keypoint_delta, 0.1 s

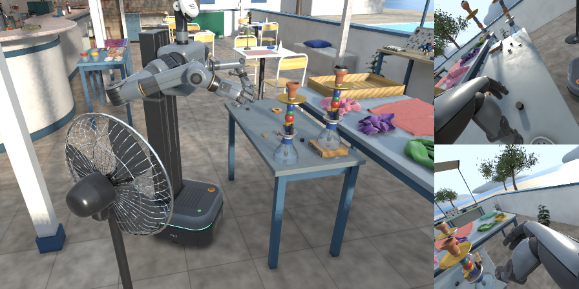R 109 382 1184, 55 58 60, 74 1 -68, 46, tips 17 15 123, 26 78 125, 6 78 124, -13 40 67. L 200 695 2157, -3 100 -2, -59 0 81, 86, tips 16 4 123, 28 -98 125, 6 -98 124, -13 -40 66. Base. Camera 1492, -1 45 89, 100 1 0

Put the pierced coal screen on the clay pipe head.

R500500500497500503503500497t500499500i500501499m500500500r500500500 L476515537504498506493501499t500500500i500500500m500500500r500500499 B500500500
